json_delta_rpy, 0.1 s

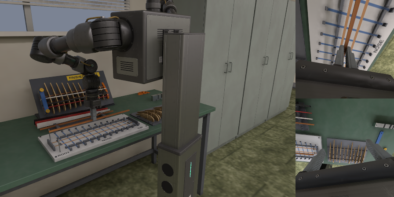R 492 -387 1139, 0 0 -100, 13 -99 0, 110. L 380 105 916, 0 1 -100, -98 20 0, 7. Base. Camera -561 812 1383, 59 -75 -29, -79 -62 0

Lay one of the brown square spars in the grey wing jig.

{"left": {"position": {"x": -7.6, "y": 2.3, "z": -9.9}, "grip": 0.00}}
